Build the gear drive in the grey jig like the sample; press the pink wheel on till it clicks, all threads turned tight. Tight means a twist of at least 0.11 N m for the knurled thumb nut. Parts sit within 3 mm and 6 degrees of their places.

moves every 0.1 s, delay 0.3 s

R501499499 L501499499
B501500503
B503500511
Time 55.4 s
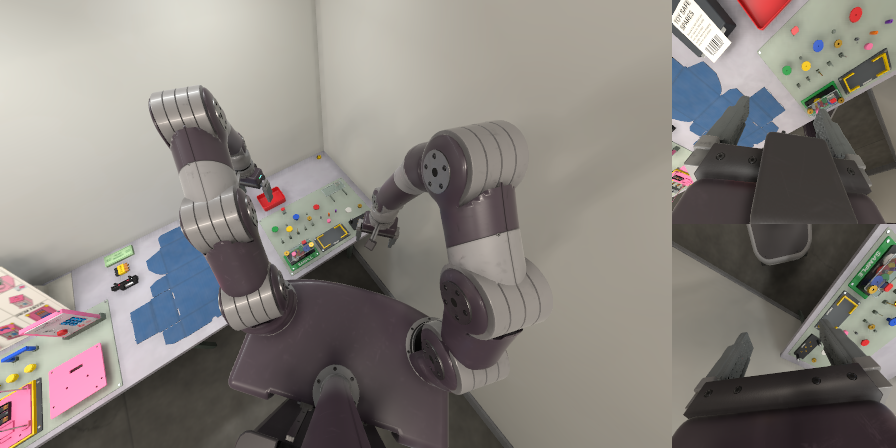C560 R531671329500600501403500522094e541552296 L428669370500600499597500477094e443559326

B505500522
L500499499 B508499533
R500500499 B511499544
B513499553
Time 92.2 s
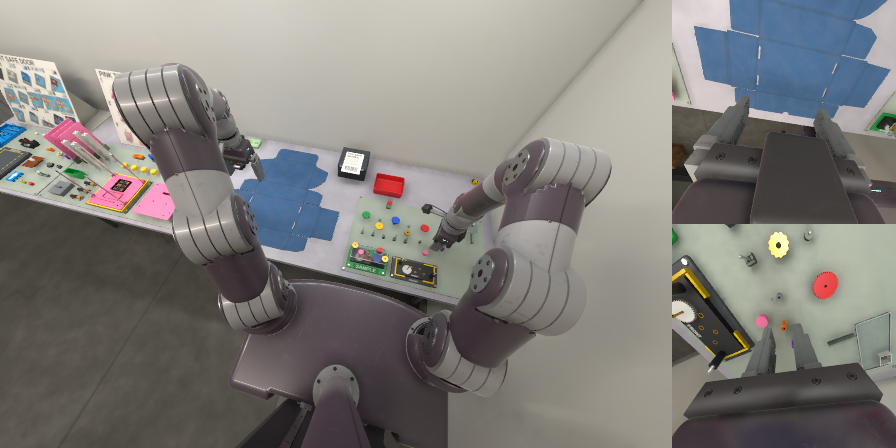C560 R586684331500600501547500588020e576563302 L427641370500600499597500477094e447547314

hold
hold
hold
hold
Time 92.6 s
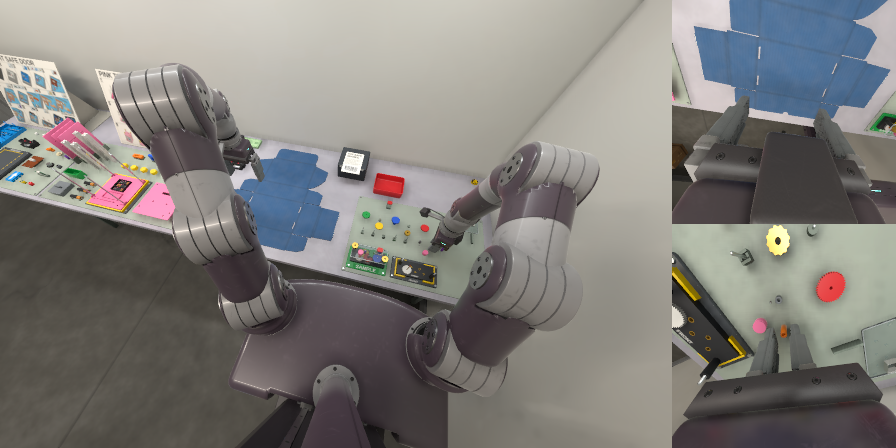C560 R586687331500600501547500588020e576565304 L427641370500600499597500477094e447547314

R500499500500500500480
hold
hold
hold
R500496499
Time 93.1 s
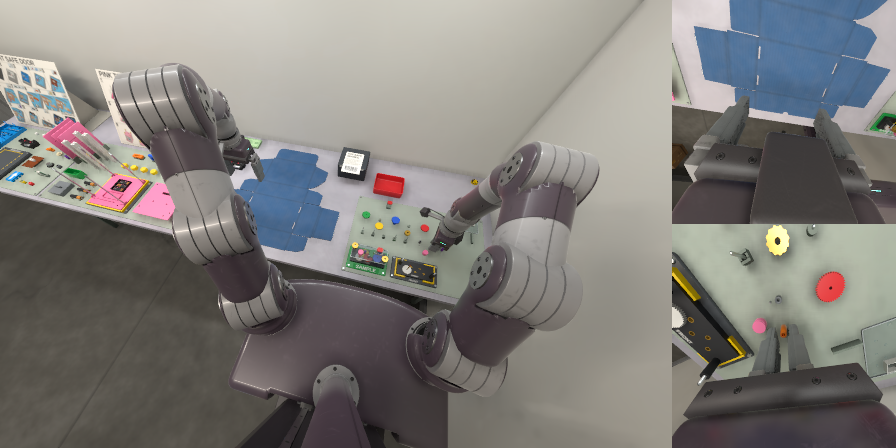C560 R586687331500600501547500588007e576565304 L427641370500600499597500477094e447547314

R500489499
R498478497
R495464494
R485459486
R472463476499500500500
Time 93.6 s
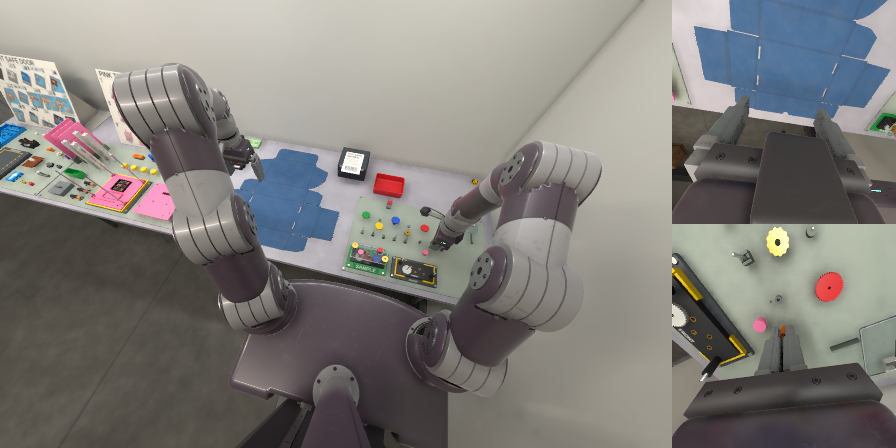C560 R586685331500600501547499588007e576564303 L427641370500600499597500477094e447547314

R462475468
R458488465
R459497465
R464500469499501501500
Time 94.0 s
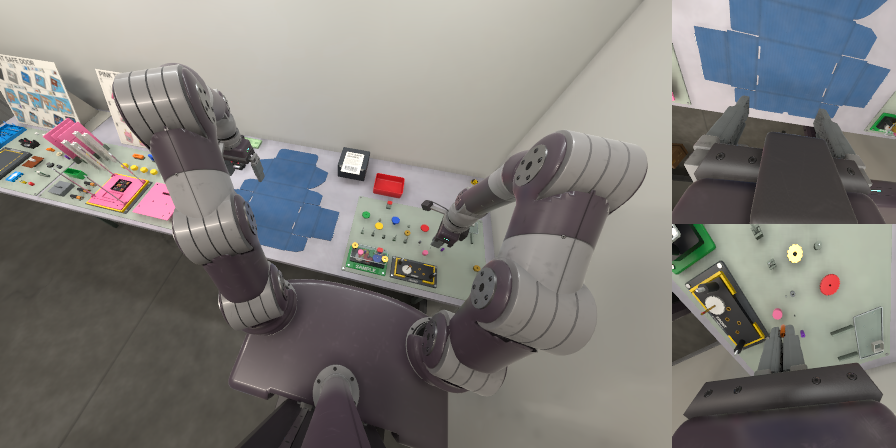C560 R578669325501600501547499588007e567549289 L427641370500600499597500477094e447547314

R473501477
R485501486
R494500493
hold
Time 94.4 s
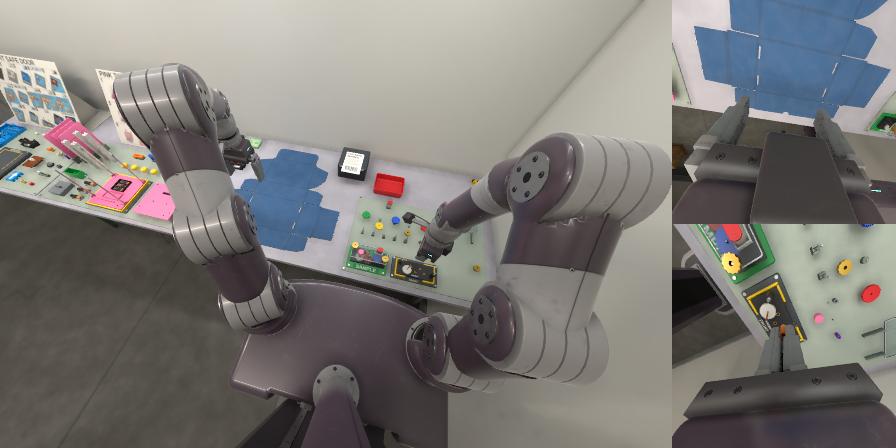C560 R563667311501600500547499588007e559545283 L428641370500600499597500477094e447547314

hold
hold
hold
hold
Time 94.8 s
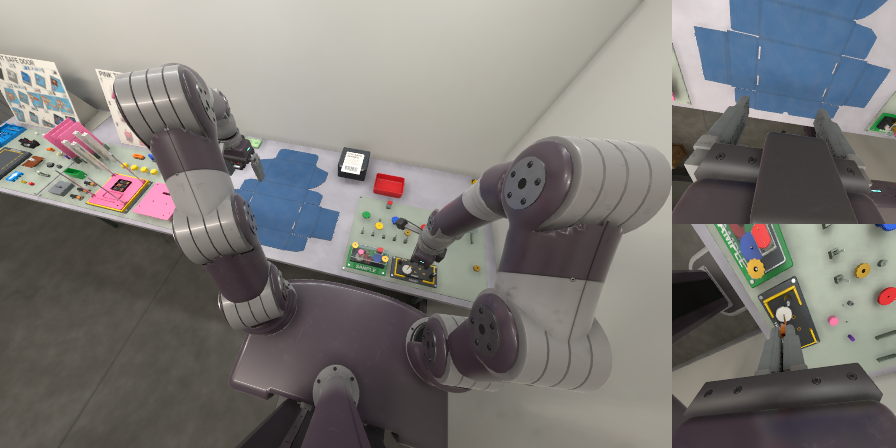C560 R560668309500600500548500588007e558545283 L428641370500600499597500477094e447547314

R501501499
R502503499
R502504500
R502504500
R502504499
R501505499
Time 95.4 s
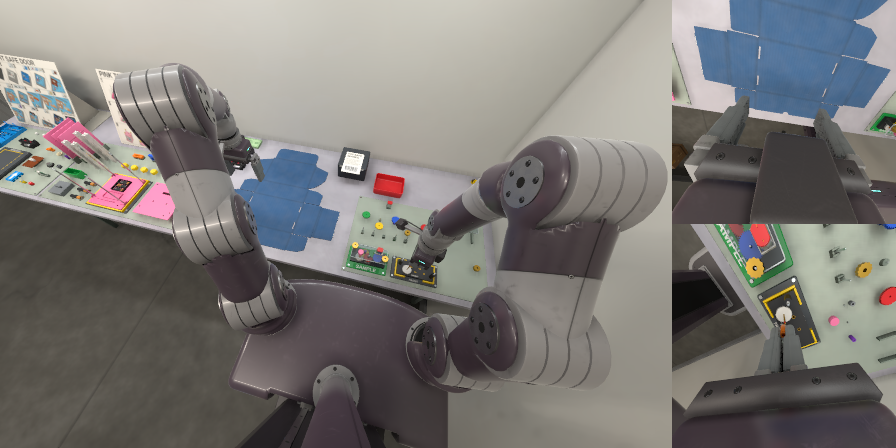C560 R561669309500600500548500588007e558546284 L428641370500600499597500477094e447547314

R501505499
R501505499
R500505499
R499505498
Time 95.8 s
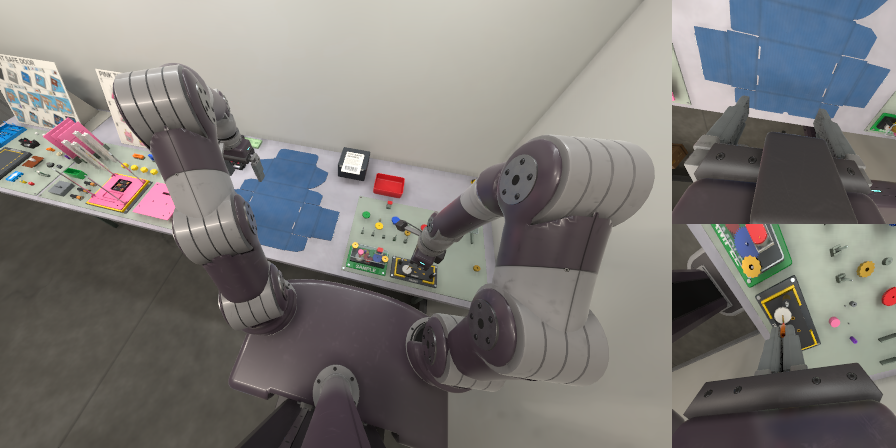C560 R561671309500600500547500588007e559547286 L428641370500600499597500477094e447547314

R499504498
R500504499
R500505499
R500505499
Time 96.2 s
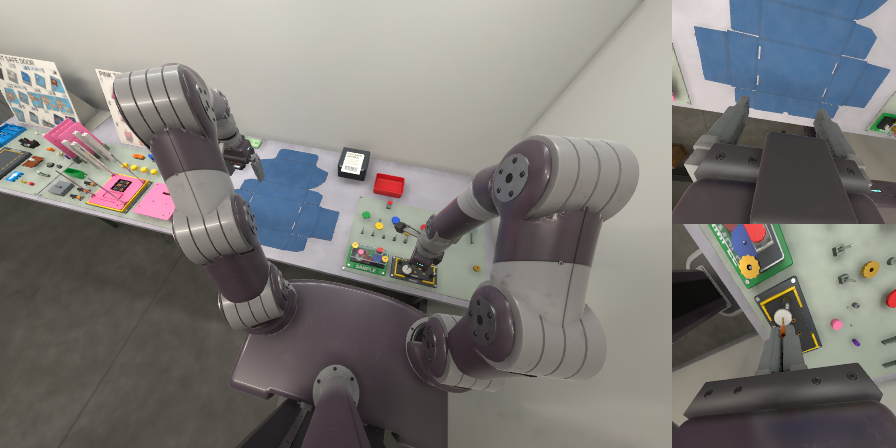C560 R561673309500600500548500588007e559549288 L428641370500600499597500477094e447547314

R500505499
R500505499
R500505499
R500505499
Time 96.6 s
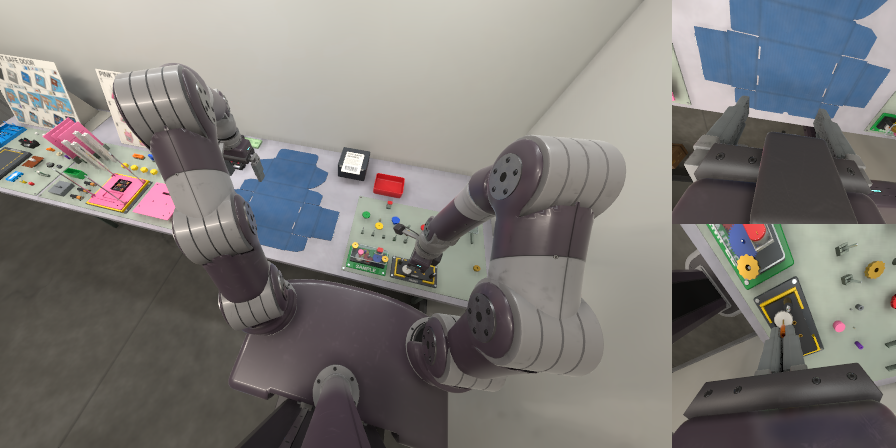C560 R561676309500600500548500588007e559551290 L428641370500600499597500477094e447547314

R500505499
R500504499
R501504499
R501505499
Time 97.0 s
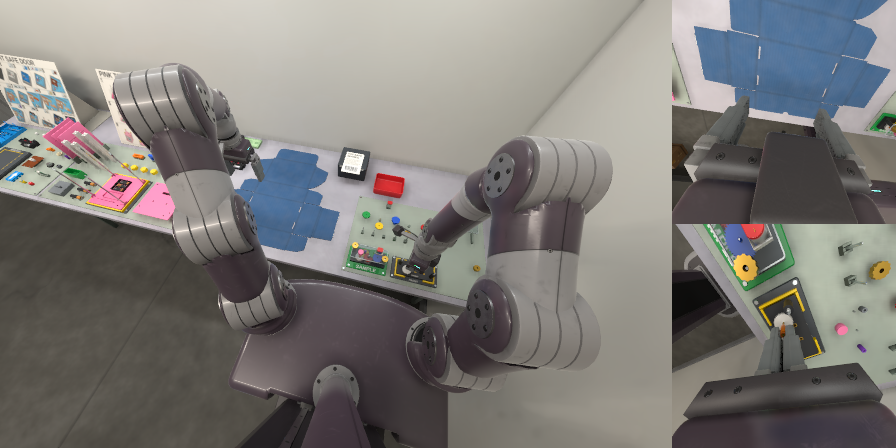C560 R560678309500600500547500588007e559552292 L428641370500600499597500477094e447547314

R500505499
R500505499
R500504499
hold
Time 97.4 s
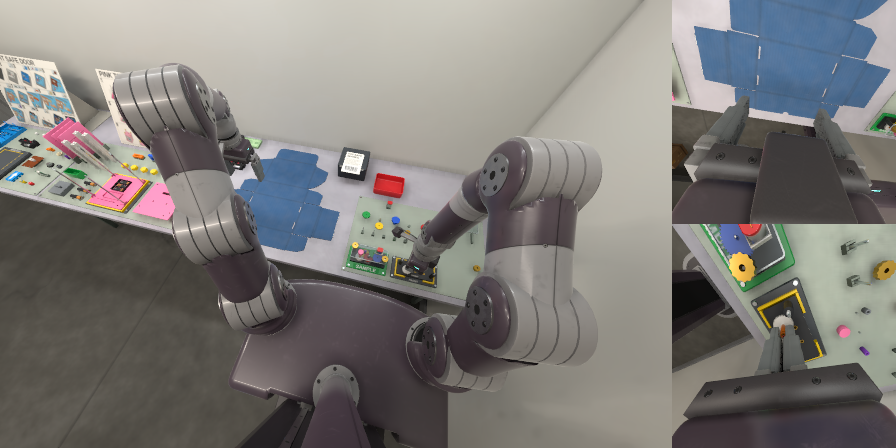C560 R561680309500600500548500588007e559554293 L428641370500600499597500477094e447547314

R500499499
hold
R501500499
hold
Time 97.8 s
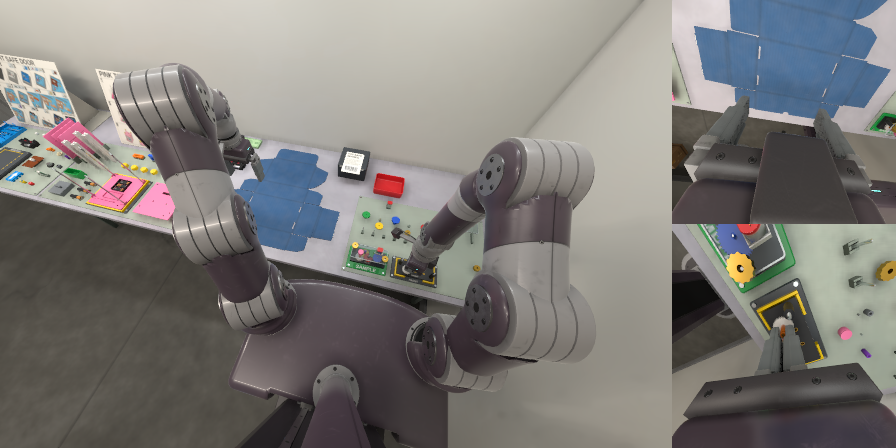C560 R560681309500600500548500588007e559555294 L428641370500600499597500477094e447547314

hold
hold
R500499499500500500511
hold
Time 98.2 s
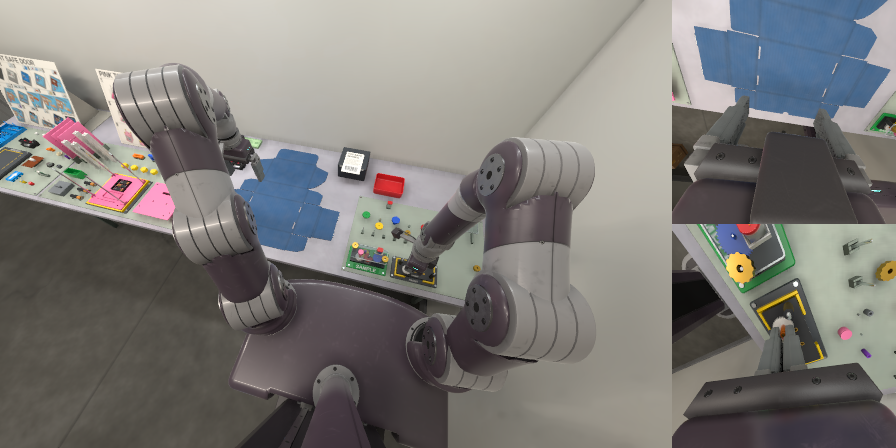C560 R561681309500600500548500588007e560555294 L428641370500600499597500477094e447547314

R501500499
R501500499
hold
hold
R500492499
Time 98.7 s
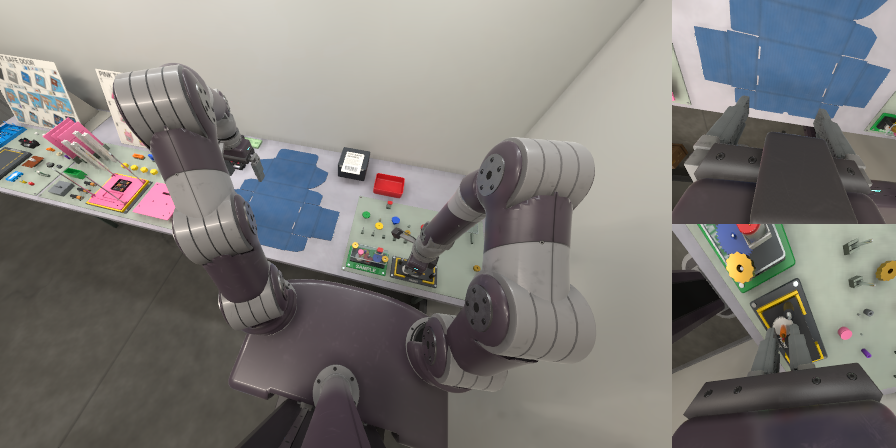C560 R561681309500600500548500588018e560555294 L428641370500600499597500477094e447547314

R500485499
R500481499
R500482499500499500500
R501488503500497500500
R502496511500493500500
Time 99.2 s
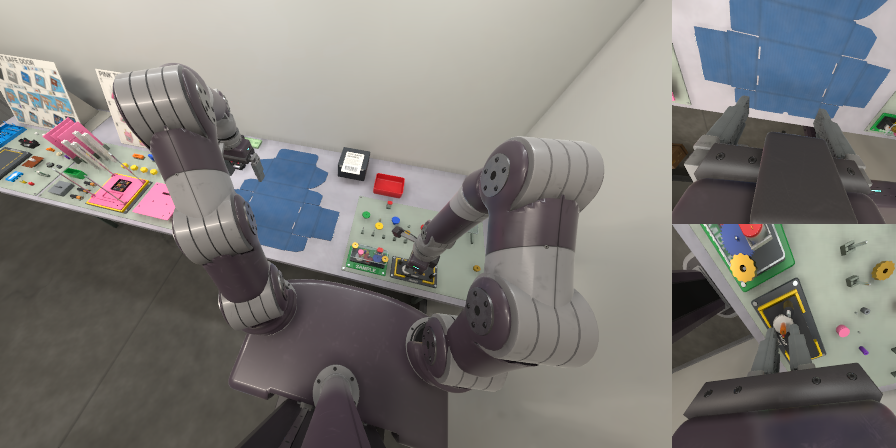C560 R560677309500600500548500588018e559551290 L428641370500600499597500477094e447547314

R505500526500484500500
R507500540500475500500
R507499548500469500500
R507500549500468501500
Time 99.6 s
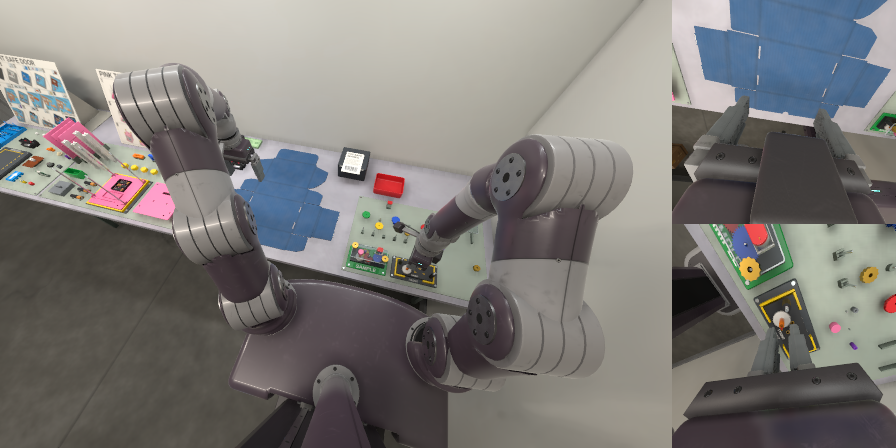C560 R561673311500600500543500590018e559549289 L428641370500600499597500477094e447547315

R506505539500474501500
R505510526501483500500
R503508513501491500500
R501503504
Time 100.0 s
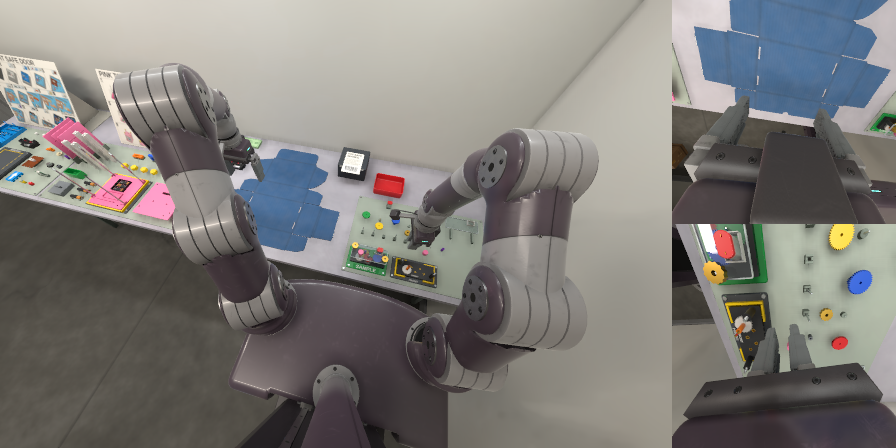C560 R563674332500600499499501600018e560556299 L428641370500600499597500477094e447547314

hold
hold
hold
hold
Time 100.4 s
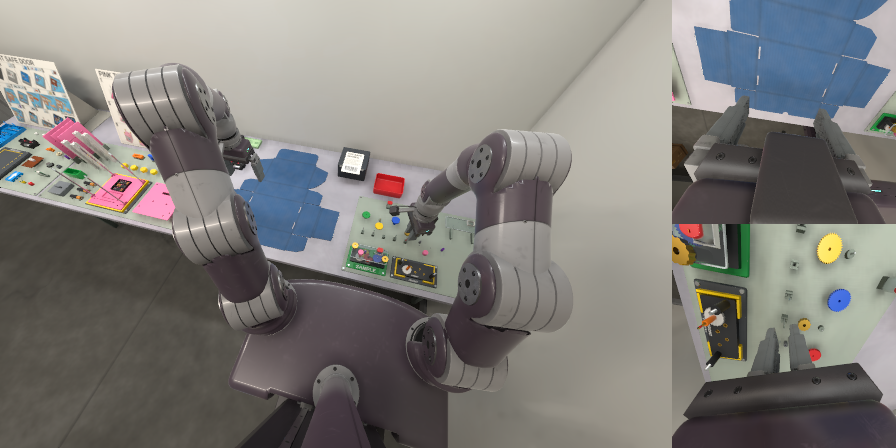C560 R564677337500600499487501599018e561558302 L427641370500600499597500477094e447547314

hold
R501506499501501500496
R502512500
R502514499
R501513499
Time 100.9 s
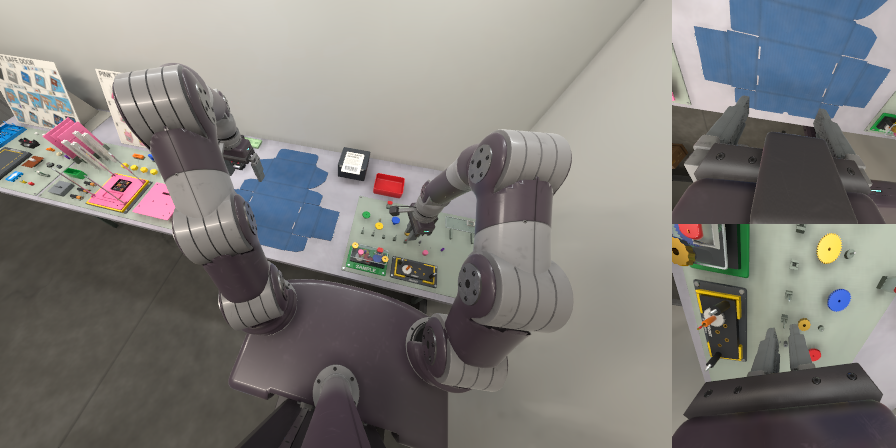C560 R564678337500600500488500599015e561559303 L428641370500600499597500477094e447547314

R501508499
hold
hold
R500499499
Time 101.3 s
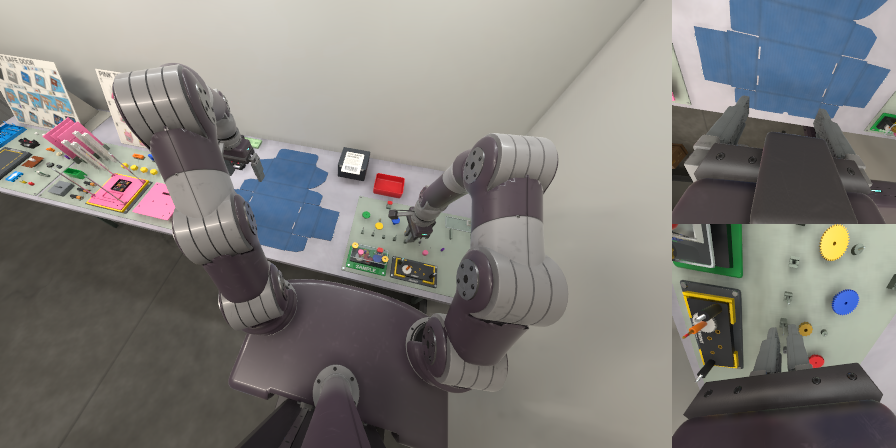C560 R564683337500600500489500599014e561563305 L427641370500600499597500477094e447547314

hold
hold
hold
R501499499500500500486
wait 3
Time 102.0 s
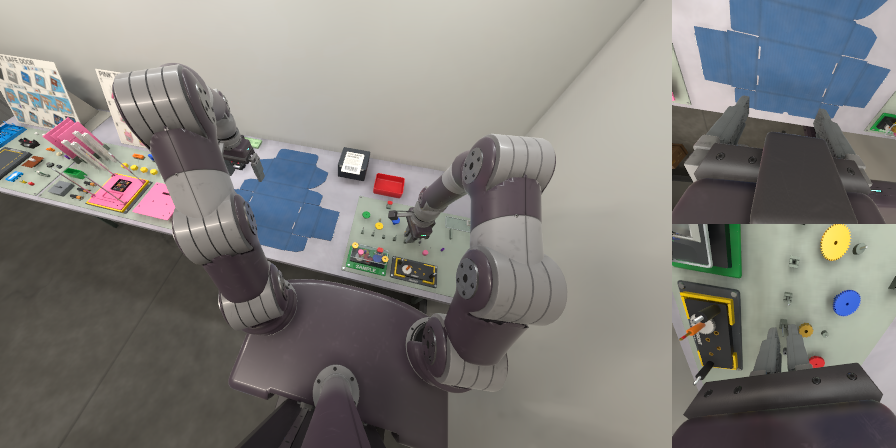C560 R564683337500600500489500599014e561563305 L427641370500600499597500477094e447547314

R500496499
R500490499
R500479496
R500467491
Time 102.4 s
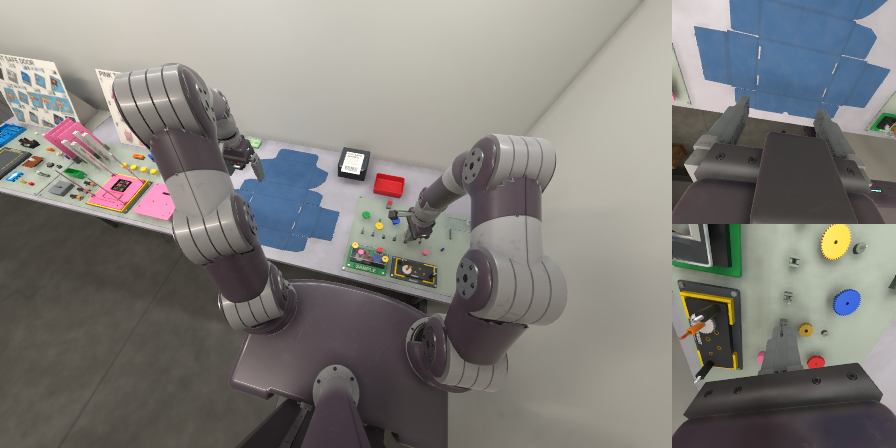C560 R564683337500600500489500599002e561563305 L427641370500600499597500477094e447547314

R501466479
R501477463
R501491453
R501499450
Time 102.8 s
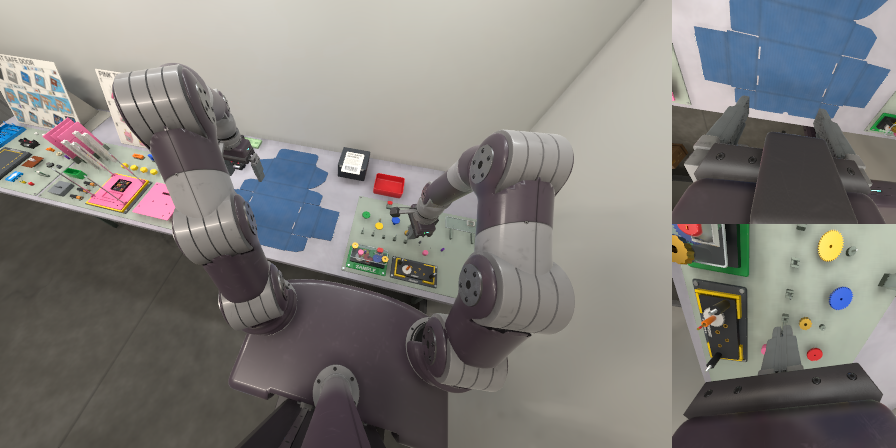C560 R564675336500600501489499599002e561557300 L427641370500600499597500477094e447547314

R501507459
R501517473499499500500
R500520487
R500514496
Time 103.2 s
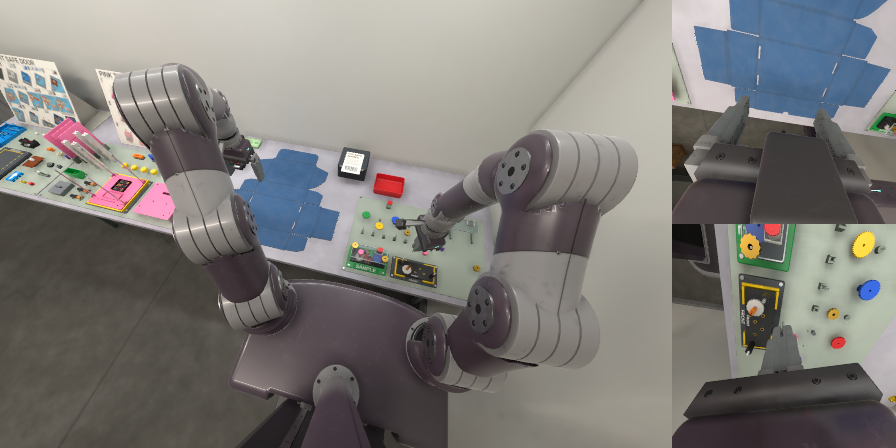C560 R565669320500600501489499599002e561548289 L427641370500600499597499477094e447547314

R500507498
hold
hold
hold
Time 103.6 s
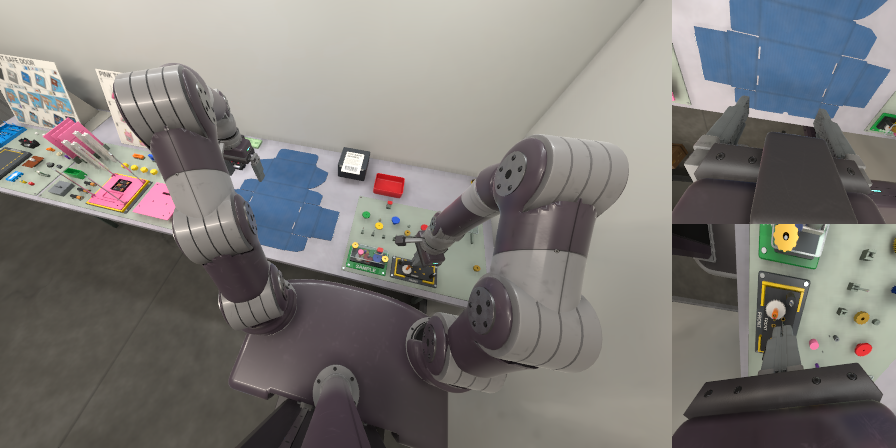C560 R565676312500600500488500599002e562552291 L428641370500600499597500477094e447547314

hold
hold
R501501499
R501503499
R501504499
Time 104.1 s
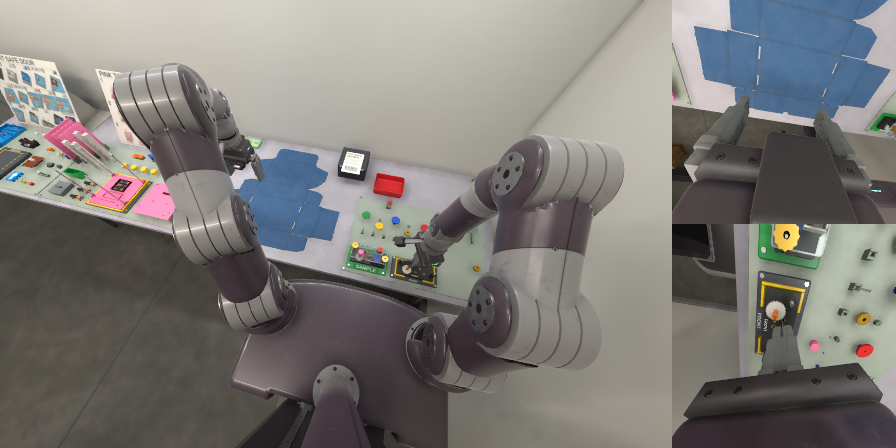C560 R565677312500600500488500599002e562552291 L428641370500600499597500477094e447547314

R500504499
R500504499
R500505499
R501505499
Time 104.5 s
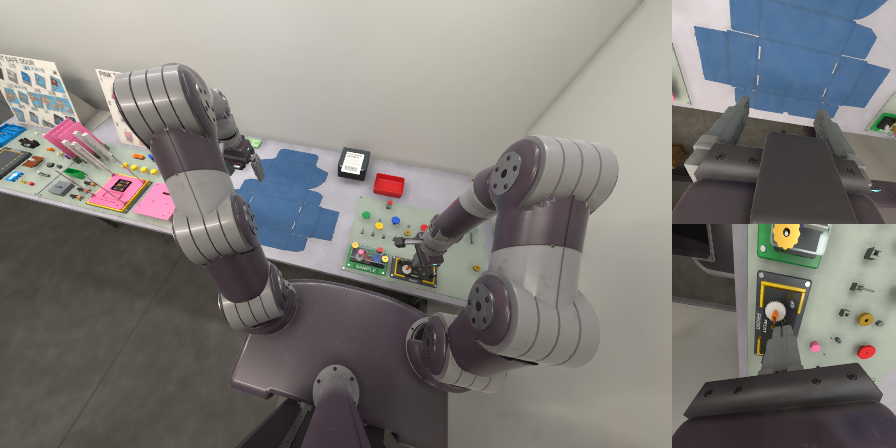C560 R565678312500600500488500599002e562553293 L427641370500600499597500477094e447547314

R501505499
hold
R500501499
hold
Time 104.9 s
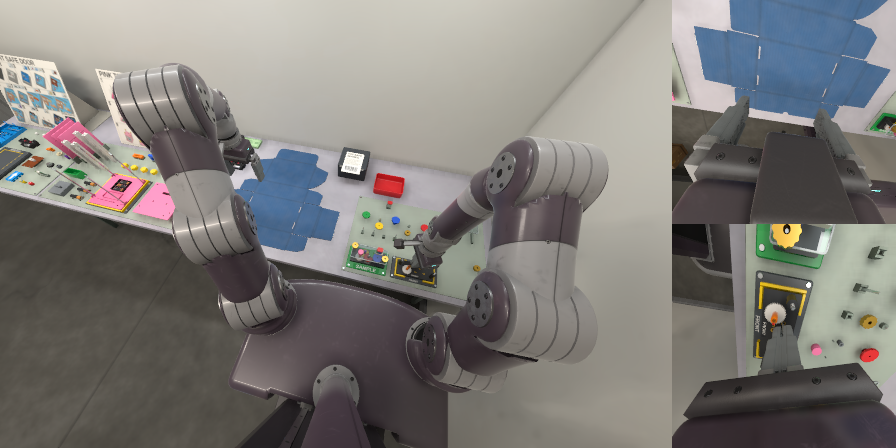C560 R565681312500600500488500599002e563555294 L428641370500600499597500477094e447547314

hold
R501500499500500500512
hold
hold
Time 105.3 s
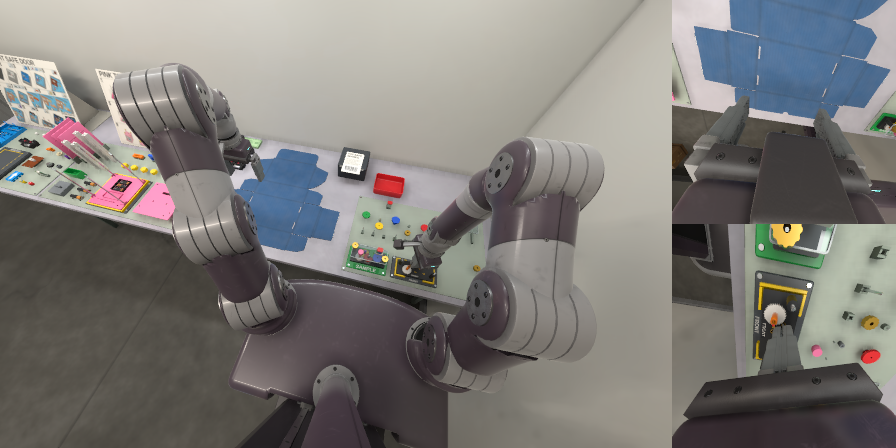C560 R565681312500600500488500599002e563556295 L428641370500600499597500477094e447547314

hold
R500499499
hold
hold
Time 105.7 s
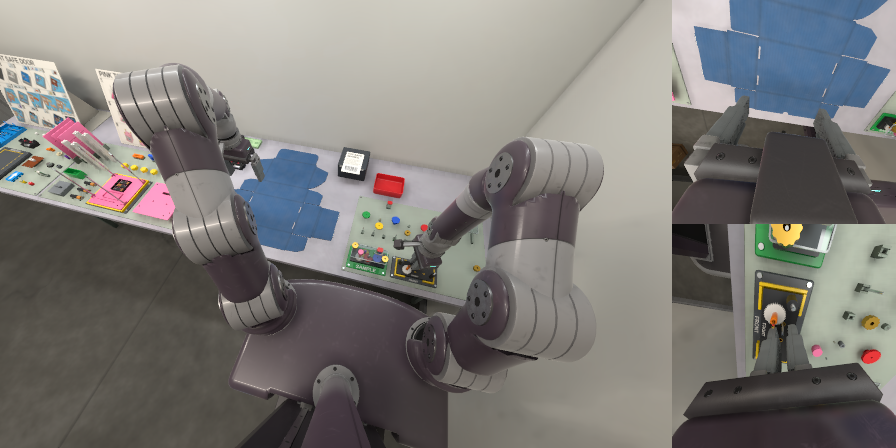C560 R565681312500600500488500599014e563556295 L427641370500600499597500477094e447547314

R500493499500500500528
R500484499
R500474499
R499469500500498500500
R496477507500492500500
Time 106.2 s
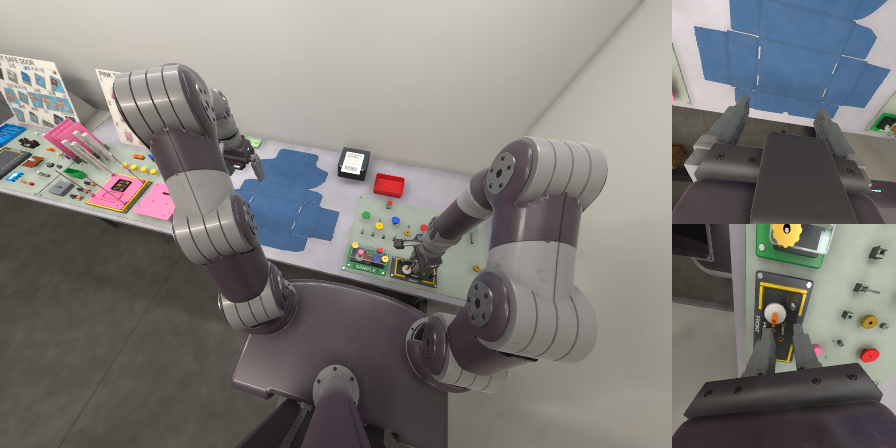C560 R565678312500600500488500599042e562553292 L427641370500600499597500477094e447547314

R491489515500484501500
R486497524500475501500
R483499530500469500500
R481499532500466500500
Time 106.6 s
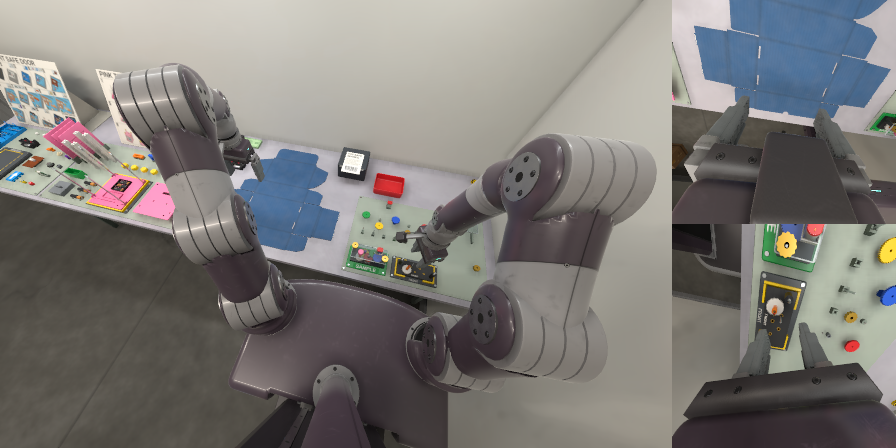C560 R563669316500600500476500597042e560548287 L428641371500600499597500477094e447547315

R481499532501465501500
R481499532501465501500
R481499532501466501500
R481499533500466501500
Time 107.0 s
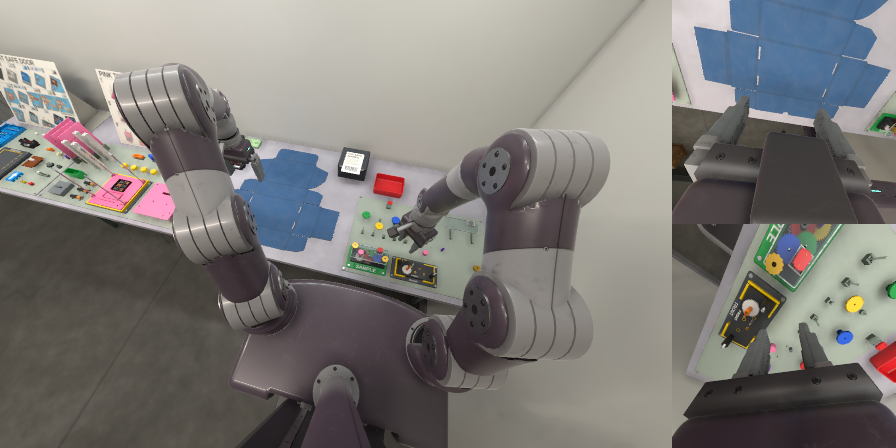C560 R555669328500600500435500576042e555551293 L428641370500600499597500477094e447547314

R481501533500466501500
R481507532501466501500
R482515530501468501500
R487525523501476500500
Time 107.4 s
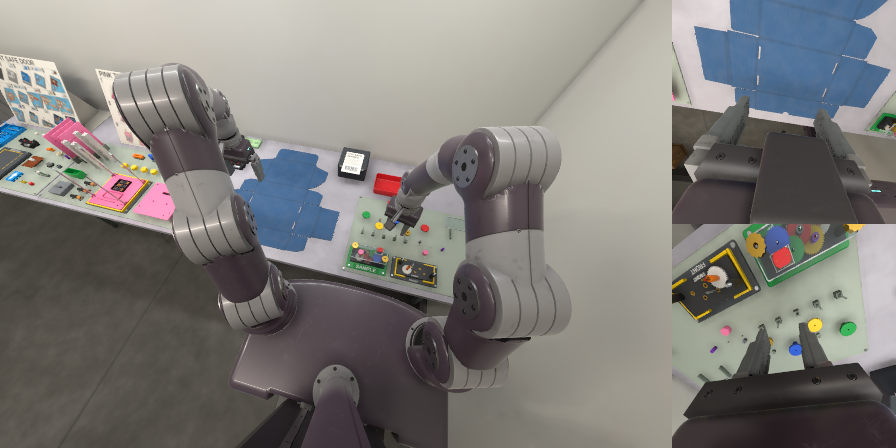C560 R547669342500600499407500536042e551555300 L428641370500600499597500477094e447547314

R492533515501484500500
R496530507501492500500
R499522501
R501511499501500501500
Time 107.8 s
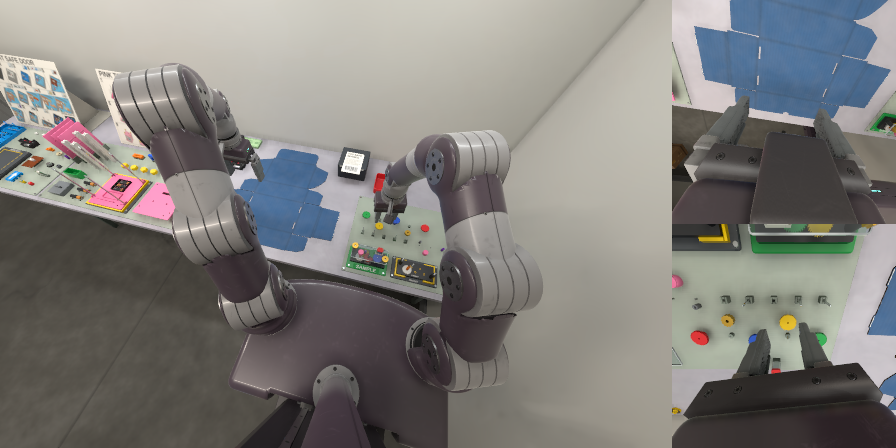C560 R541679352500600500400500499042e547566309 L428641370500600499597500477094e447547314

hold
hold
hold
hold
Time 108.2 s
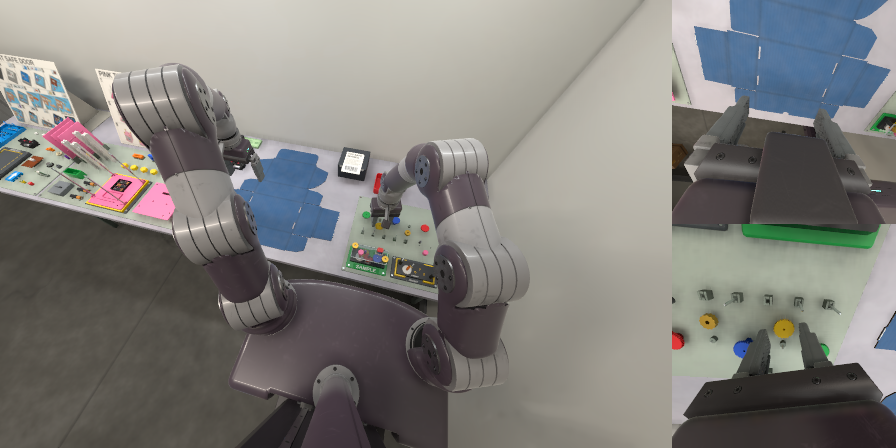C560 R540685353500600500400500497042e546570312 L428641370500600499597500477094e447547314

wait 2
R500504498
R500508497500500499500
R501510498
R501508499
R501505499
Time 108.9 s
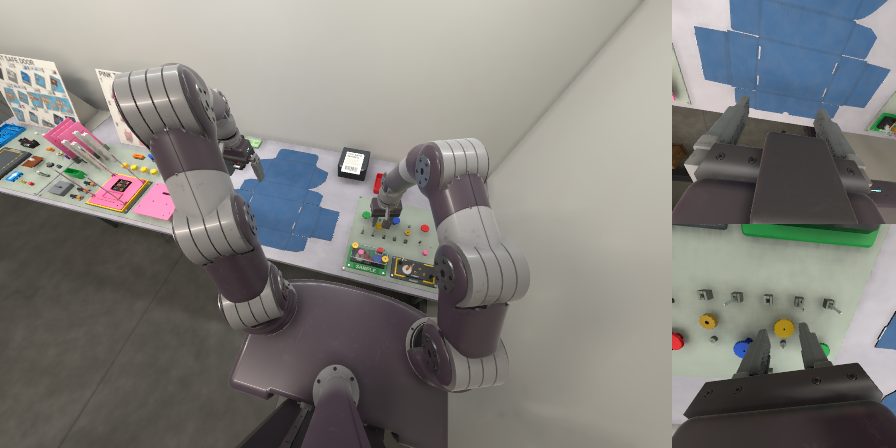C560 R540686353499600500400499497042e546571312 L428641370500600499597500477094e447547314

hold
hold
hold
hold
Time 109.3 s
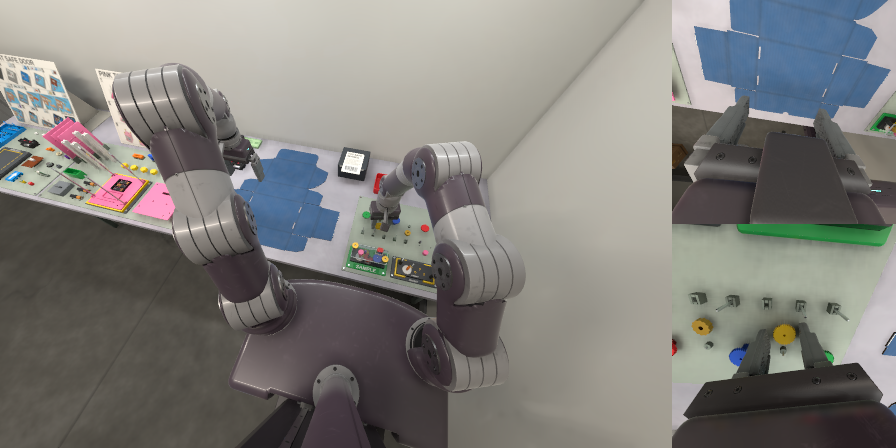C560 R540689352500600500400500497042e546573314 L428641370500600499597500477094e447547314

R500499499500500500460
R500499499500500500460
R500499499500500500471
hold
R501496499
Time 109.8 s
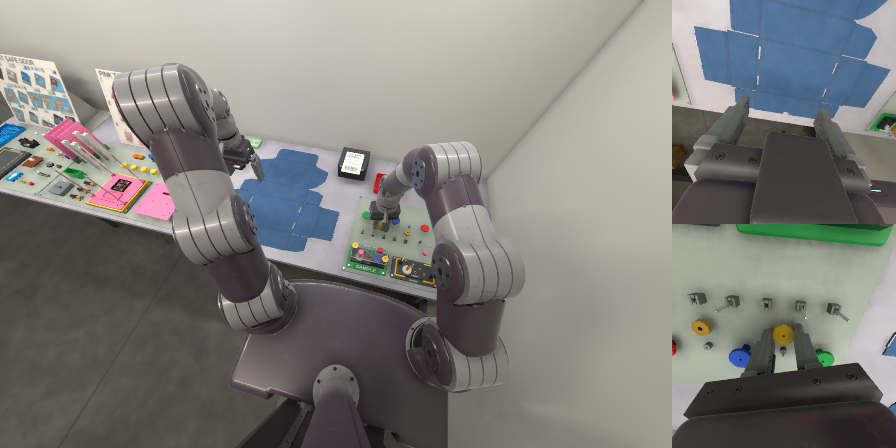C560 R540689352500600500400500497029e546573314 L428641370500600499597500477094e447547314

R501490499
R501478499
R501464498
R501457497500501500500
R503460494500504500500
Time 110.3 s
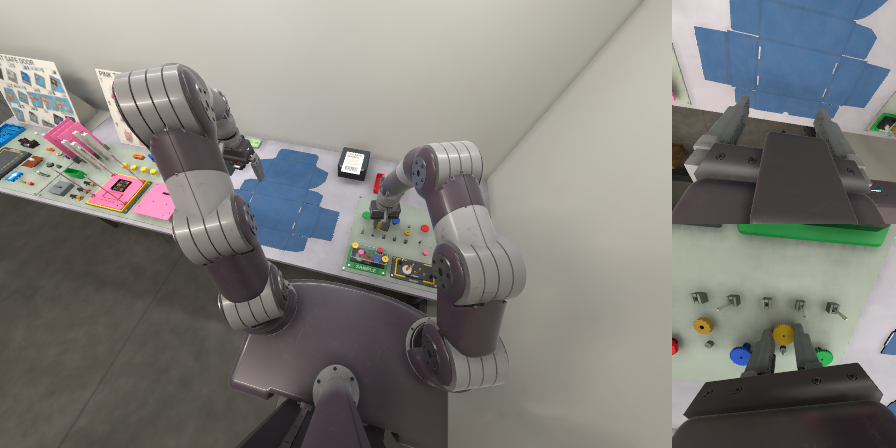C560 R540688352500600500400500497029e546572313 L428641370500600499597500477094e447547314

R507472487499511500500
R512486478499521500500
R516496471500529500500
R518499467500533500500
